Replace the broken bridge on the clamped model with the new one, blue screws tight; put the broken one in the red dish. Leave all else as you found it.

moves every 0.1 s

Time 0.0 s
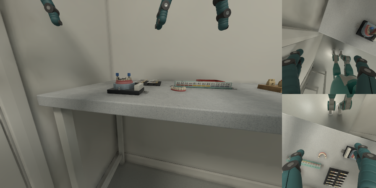C515 R530473309500600500401500490126t500425646i512574647m488574647e600429290 L433471309500600500599500511126t500575645i512426647m488426647e495430270

hold
B501497503
B505490512
B509482522
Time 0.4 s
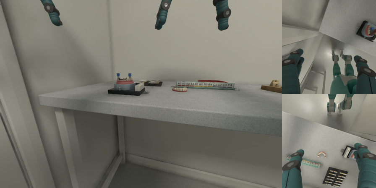C514 R530473309500600500401500490126t500425646i512574647m488574647e600429289 L433471309500600500599500511126t500575645i512426647m488426647e495430270

B512477528
B512476527
B509481522
B504490512
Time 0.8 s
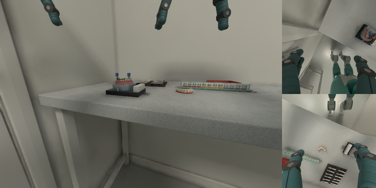C515 R530473309500600499401500490126t500425646i512574647m488574647e599429289 L433471309500600500599500511126t500575645i512426647m488426647e494430269

hold
hold
hold
hold
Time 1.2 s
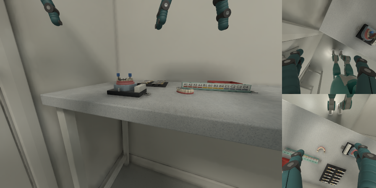C515 R530473309500600500401500490126t500425646i512574647m488574647e600429290 L433471309500600500599500511126t500575645i512426647m488426647e495430270

hold
hold
R499500500500502500500t500501500i500499500m500499500
R494501503500513500500t500509500i500491500m500491500
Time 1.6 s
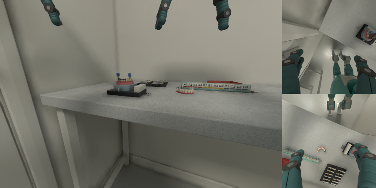C515 R530473309500600500400500493126t500426646i512573647m488573647e600429290 L433471309500600500599500511126t500575645i512426647m488426647e495430270

R489502506500526500500t500512500i500488500m500488500
R482504509500538500500t500511500i500489500m500489500
R477505512500546500500t500508499i500490499m500490499e479491507
R473506515500550500500t500507500i500489500m500489500e475489507
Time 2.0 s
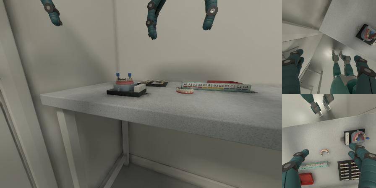C515 R521475314500600499414500551101t500439646i512558647m488558647e593427293 L433471309500600500599500511126t500575645i512426647m488426647e495430270

R470507517500552500500t500506500i500489500m500489500e471490508
R469508518500551500500t500506500i500488500m500488500e469493509
R470509518501551500500t500507500i500489500m500489500e469494508
R471510517501551500500t500508500i500489500m500489500e470494506
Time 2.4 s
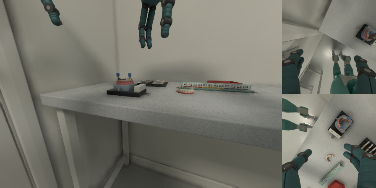C515 R508478322500600500475500597080t500447646i512545647m488545647e579423297 L433471309500600500599500511126t500575645i512426647m488426647e495430270

R471511518501552501500t500508500i500488500m500488500e469495505
R473512517500551501500t500509500i500489500m500489500e470497504
R476513516500551500500t500509500i500495500m500495500e471499503
R480512514501551500500t500509500i500496500m500496500e474498502
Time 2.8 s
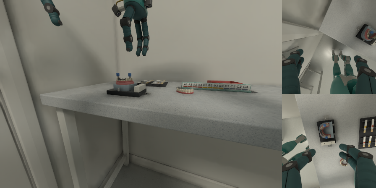C515 R497483330500600500550500587060t500457646i512534647m488534647e565422299 L433471309500600500599500511126t500575645i512426647m488426647e495430270

R483511512501551500500t500510500e478498500
R487509510500551500500t500502499i500496499m500496499e482498499
R491509507500550500500t500510498i500489498m500489498e485497498
R494505505501541500500t500502500i500498500m500498500e488495497
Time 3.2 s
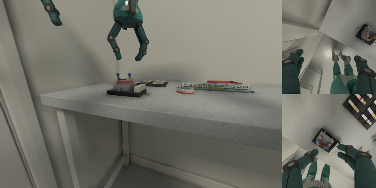C515 R492487333500600500595500530044t500466645i512528646m488528646e557421298 L433472309500600500599500511126t500575645i512426647m488426647e495430270

R497504503500531500500t500512498i500494499m500494499e492496497
R499502502500518500500t500500501i500505501m500505501
hold
hold
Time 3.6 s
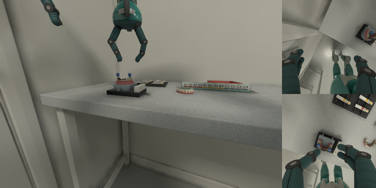C515 R491488334500600500600500508045t500468645i512530647m488530647e554420298 L433471309500600500599500511126t500575645i512426647m488426647e495430270

hold
hold
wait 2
R501509495500502500500t500509500i500491500m500491500
R502519490500505500500t500512500i500488500m500488500
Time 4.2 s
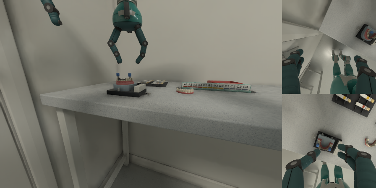C515 R492491333500600500600500506039t500471646i512528647m488528647e555420298 L433471309500600500599500511126t500575645i512426647m488426647e495430270

R503523490500510500500t500513500i500488500m500488500
R502523493500513501500t500506500i500495500m500495500
R501518497500511501500t500505498i500496499m500496499
R501512499500507500500t500504500i500496500m500496500
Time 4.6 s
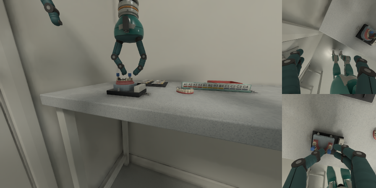C515 R492499330499600500600501490021t500481645i512519646m488519646e556421299 L433471309500600500599500511126t500575645i512426647m488426647e495430270

R500506500t500505500i500495500m500495500
Ri500496500m500496500
Rt500505500i500495500m500495500
Rt500505500i500495500m500495500
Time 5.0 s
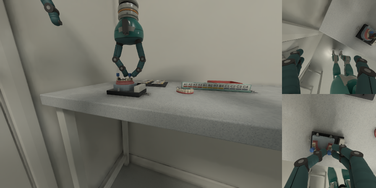C515 R492500330500600500599500489010t500487645i512514647m488514647e556422299 L433471309500600500599500511126t500575645i512426647m488426647e495430270

Rt500505500i500495500m500495500
Rt500502500i500495500m500495500
Rt500499500i500495500m500495500
Ri500495500m500499500
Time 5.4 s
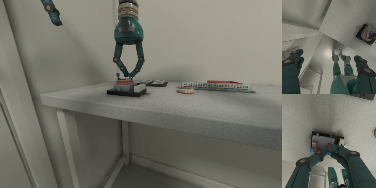C515 R492500330500600500599500489004t500488646i512508647m488510647e556422299 L433471309500600500599500511126t500575645i512426647m488426647e495430270

Ri500495500
Rt500507497i500497498m500496498
Rt500511496i500496497m500492497
Rt500508497i500498498m500494497
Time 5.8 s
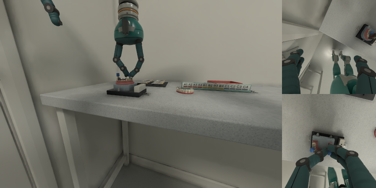C515 R492500330500600500599500489000t500490645i512503645m488510647e556422299 L433471309500600500599500511126t500575645i512426647m488426647e495430270

Rm500493498
R501500500m500493497
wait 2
R500500500500476500500t500508497i500498500m500492497e502503502
R499500500500451500500i500498499
R498500499500442500500t500510495i500497498m500491496
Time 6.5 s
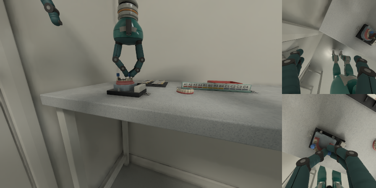C515 R492500330500600500597500524000t500490645i512502644m488509646e557424300 L433471309500600500599500511126t500575645i512426647m488426647e495430270

R498500499500441500500t500511495i500497498m500490496e505512507
R499499499500441500500t500513494i500497498m500488495
R499499499500441501500t500513494i500497499
R499499499500441501500e504510505
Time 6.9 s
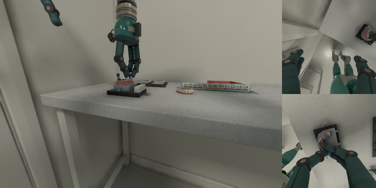C515 R491501329500600500542500591000t500491645i512501643m488509646e559430304 L433472309500600500599500511126t500575645i512426647m488426647e495430270

R500499499500442501500
R500499498501441500500
R500499499501441500500e506510504
R500499499500441501500
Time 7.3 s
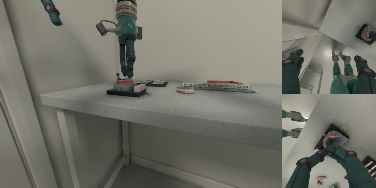C515 R492501328500600500457500590000t500491645i512500643m488509647e561434305 L433471309500600500599500511126t500575645i512426647m488426647e495430270

R501499499500441501500e504509504
R501499499500441500500
R501499499500441500500
R501499500500441500500e503509503
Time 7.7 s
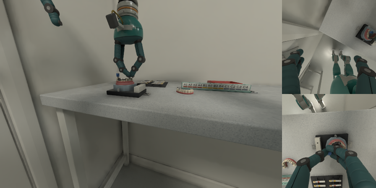C515 R492501328500600500403500524000t500491645i512500643m488509647e563439307 L433472309500600500599500511126t500575645i512426647m488426647e495430270

R501499500500441501500
R501499500500442501500
R501499501500441500500e502507502
R501499501501441500500
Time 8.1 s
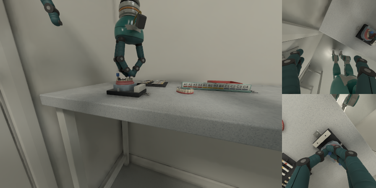C515 R493501328500600500420500440000t500491645i512500643m488509647e565443308 L433472309500600500599500511126t500575645i512426647m488426647e495430270

R501499501501441500500m500487494
R500499501500441500500e501508502
R500499501500441500500
R500499501501441500500e499507502
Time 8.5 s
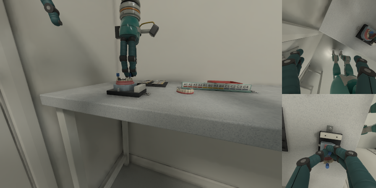C515 R494501329500600500496500400000t500491645i512500643m488509647e565447309 L433472309500600500599500511126t500575645i512426647m488426647e495430270

R500499501501441500500
R500499501500441500500e499504501
R499499501500444500500t500509496m500490496
R500499501500463500500t500503499i500499500m500497499
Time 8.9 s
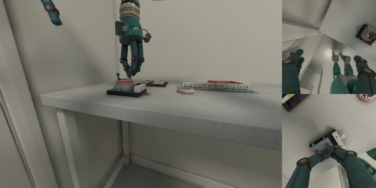C515 R493501330500600500573500432000t500491645i512500643m488509647e564449310 L433471309500600500599500511126t500575645i512426647m488426647e495430270

R501499500500484500500t500499500i500501500m500501500
R501499500t500498500i500503500m500502500
R501499500500499500500t500497499i500504500m500503500
Rt500497499i500505500m500504499
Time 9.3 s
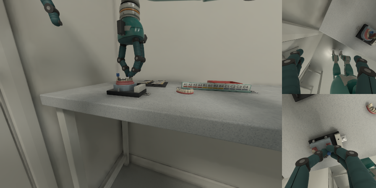C515 R493500330500600500583500444002t500487645i512502643m488511647e564450310 L433472309500600500599500511126t500575645i512426647m488426647e495430270

hold
R499500500500504500500i500504501m500503500
R500500499500524500500i500506502
R501501498500545500500t500499501i500507503e502493498
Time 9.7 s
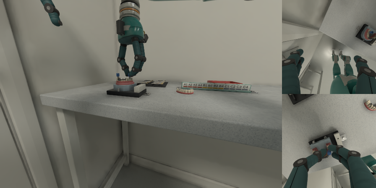C515 R493500330500600500573500432008t500485645i512507644m488514646e564450310 L433472309500600500599500511126t500575645i512426647m488426647e495430270

R502500498500556500500i500507502
R501500498500558500500
R500500498499557500500i500503501e500492498
R500500498499557500500
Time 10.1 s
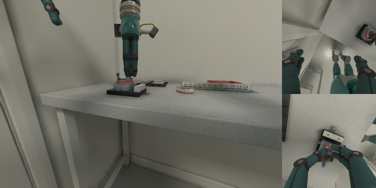C515 R494500329500600500498500400012t500484646i512513646m488515647e565446309 L433471309500600500599500511126t500575645i512426647m488426647e495430270

R500499498499558500500
R499500498499558500500e498492498
R498500498499558499500
R498500498500557499500e497490497
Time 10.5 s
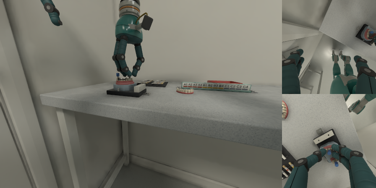C515 R493500328500600500422500437013t500484646i512514647m488515647e564443309 L433471309500600500599500511126t500575645i512426647m488426647e495430270

R498501499500557500500
R498500499500557500500e498491497
R498500500499557500500e496488496
R497500501499557500500
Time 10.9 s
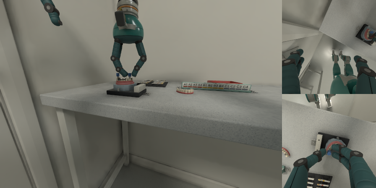C515 R492500328500600500402500518013t500484646i512514647m488515647e563438307 L433471309500600500599500511126t500575645i512426647m488426647e495430270

R497500501500557500500
R498500501500557500500e496490496
R499500502500557500500
R499500502500558500500e496490496
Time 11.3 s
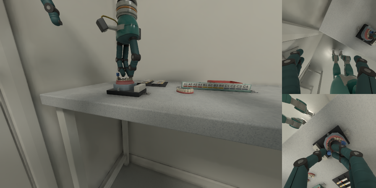C515 R491500328500600500441500581013t500484646i512514647m488515647e561434306 L433471309500600500599500511126t500575645i512426647m488426647e495430270

R499500502500557500500
R500500502500557500500e495488495
R501501502500557500500
R501499502500558500500e495488494
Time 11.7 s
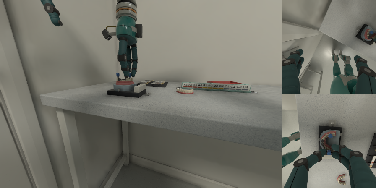C515 R491500330500600501533500594013t500484646i512514647m488515647e559430304 L433472309500600500599500511126t500575645i512426647m488426647e495430270

R501500502499557500500
R501500502500557500500e494487493
R502500501500557500500
R502500500500553500500t500505500i500496500m500496500
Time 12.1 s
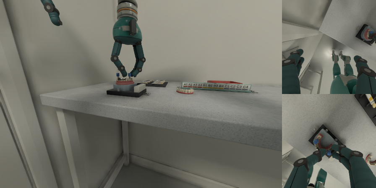C515 R492500330500600500593500536013t500484646i512514647m488515647e557425301 L433471309500600500599500511126t500575645i512426647m488426647e495430270

R502501500500536500500i500495500m500495500
R501500500500515500500t500506500i500495500m500495500
R500500500500504500500t500503500i500495500m500495500
Rt500500499i500495500m500495500
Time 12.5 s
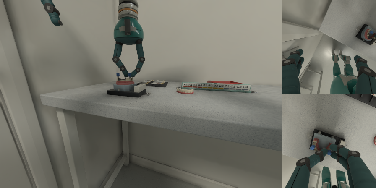C515 R492500330499600500600501504005t500488646i512510647m488511647e557423300 L433472309500600500599500511126t500575645i512426647m488426647e495430270

Rt500500499i500495500m500499500
Rt500505498i500499499m500497498
R500500500500496500500t500508498i500499499m500496498e498498499
R499500500500476500500t500507498m500497498e500503502
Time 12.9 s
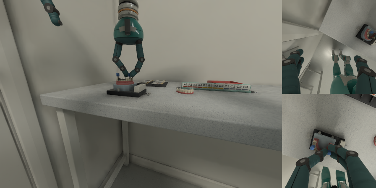C515 R492500330499600500600501506001t500489646i512506646m488510647e557423300 L433472309500600500599500511126t500575645i512426647m488426647e495430270

R499500500500455500500t500505498
R499500499500445500500m500496498
R499499499500443500500t500505498e504511506
R499499499500442500500i500499499m500495498
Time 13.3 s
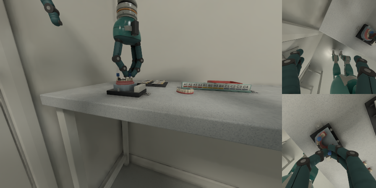C515 R491500330500600500568500573001t500490646i512506646m488510647e558428302 L433472309500600500599500511126t500575645i512426647m488426647e495430270

R499499499500443500500t500506498
R500500498500443501500t500507497i500498499m500494498e505510505
R500499498500443501500t500508497m500493498
R500499499501442500500t500509496i500498499m500493497
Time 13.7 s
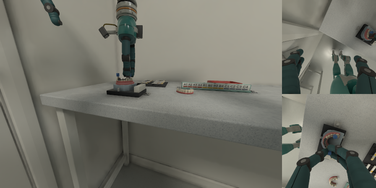C515 R491500329500600500489500599000t500490646i512504645m488510647e560433305 L433471309500600500599500511126t500575645i512426647m488426647e495430270

R500500499501442500500e504510504
R501499499500443500500m500493497
R501499499500442500500e504508503
R501499499500442501500
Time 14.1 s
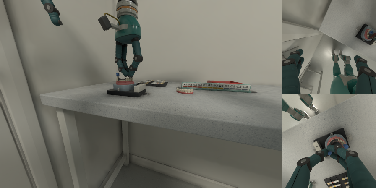C515 R492500328500600500417500556000t500490645i512503644m488509646e562437307 L433471309500600500599500511126t500575645i512426647m488426647e495430270

R501499500500443501500e503508503
R501499500500443500500
R501499500501442500500
R501499500501442500500e503507502
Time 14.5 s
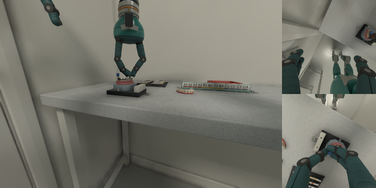C515 R493500328500600500404500473000t500490645i512503644m488509647e564442308 L433472309500600500599500511126t500575645i512426647m488426647e495430270

R501499501500442500500
R501499501500442500500
R501499501500442500500e501507502
R500499501500442500500
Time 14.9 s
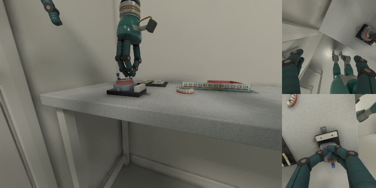C515 R494500329500600500459500409000t500491645i512503644m488510647e565445309 L433471309500600500599500511126t500575645i512426647m488426647e495430270

R500499501500443500500e499507502
R500499501501443500500
R500499501501442500500e501505501
R499499501500442500500
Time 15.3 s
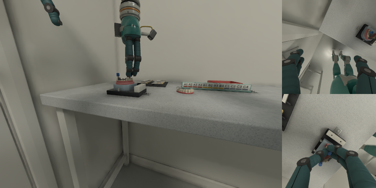C515 R493500330500600500543500410000t500491645i512503644m488510647e565448310 L433472309500600500599500511126t500575645i512426647m488426647e495430270

R499499501500446500500t500506498m500494498
R500499501500464500500t500502499m500498499
R501499500500484500500t500499500i500501500m500501500
Rt500498500i500503500m500502500
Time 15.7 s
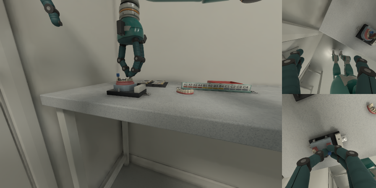C515 R493500330500600500584500445000t500489646i512503644m488510647e564451311 L433472309500600500599500511126t500575645i512426647m488426647e495430270

Rt500497499i500504500m500503499
Rt500497499i500505500m500505499
Rt500497499m500503500
R500500500500504500500t500498500i500504501
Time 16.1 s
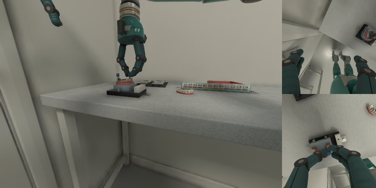C515 R493500330500600500584500445008t500486645i512507644m488514646e564451311 L433472309500600500599500511126t500575645i512426647m488426647e495430270

R500500499500524500500i500505501e502494499
R501500499500545500500i500505502
R501500498500555500500i500504502e502491498 Le499500500
R501501497499558500500i500503501
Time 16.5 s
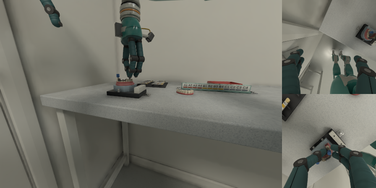C515 R494501330500600500542500409012t500485645i512512646m488515647e565448310 L433472309500600500599500511126t500575645i512426647m488426647e495430270

R501500498499558500500i500502501
R500499498500557500500e500492498
R499500497500558499500
R498500498499558500500e498489497
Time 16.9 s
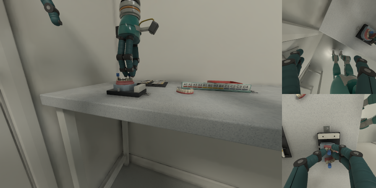C515 R494500329500600501458501409013t500485645i512514647m488515647e565445309 L433471309500600500599500511126t500575645i512426647m488426647e495430270

R498500499499558500500
R499500499499558500500
R498500498500557500500e498491497
R498500499500557500500
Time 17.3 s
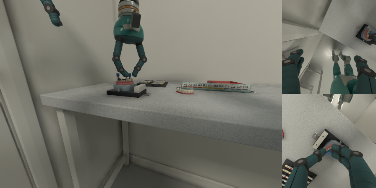C515 R493500328500600500404500473013t500485645i512514647m488515647e564441308 L433472309500600500599500511126t500575645i512426647m488426647e495430270

R497499500500558500500e496488496
R497500500499557500500
R498500501499557500500
R499501501500558500500e495491497
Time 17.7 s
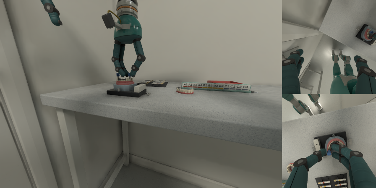C515 R492500328500600500417500556013t500485645i512514647m488515647e562437307 L433471309500600500599500511126t500575645i512426647m488426647e495430270

R498500502500558500500
R498500502500557500500e495488495
R499500502500557500500
R500500502500558500500
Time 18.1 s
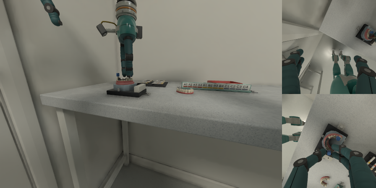C515 R491500329500600500490500599013t500485645i512514647m488515647e560432305 L433472309500600500599500511126t500575645i512426647m488426647e495430270

R501500502499557500500e496489495
R501500502499557500500
R501500502500557500500
R502500502500557499500e495488493
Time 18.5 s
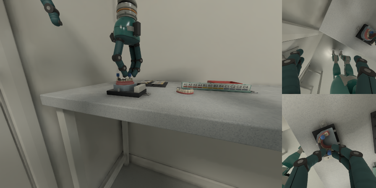C515 R492500330500600500569500573013t500485645i512514647m488515647e559428303 L433472309500600500599500511126t500575645i512426647m488426647e495430270

R502500501500558499500
R502500501500554500500t500504500i500495500m500496500
R501500500500535500500t500505500m500495500e497491495
R501500500500515500500i500494500m500495500
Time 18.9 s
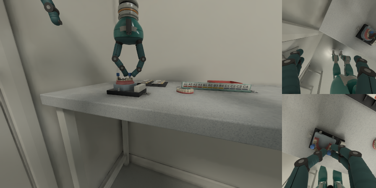C515 R492500330500600500600500508007t500487645i512511647m488512647e557423300 L433471309500600500599500511126t500575645i512426647m488426647e495430270

R500500500500505500500t500505500i500494500m500495500
Rt500499500i500494500m500494500
Rt500502499i500499499m500498499
Rt500506497i500498498m500496497
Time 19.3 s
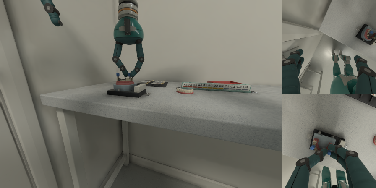C515 R492500330500600500600500503002t500488646i512506647m488509648e557423300 L433472309500600500599500511126t500575645i512426647m488426647e495430270

R500500500500496500500t500506498m500497498
R499500500500476500500t500504498i500500499
R499500500500454500500m500497499
R499500499500445500500e505511506
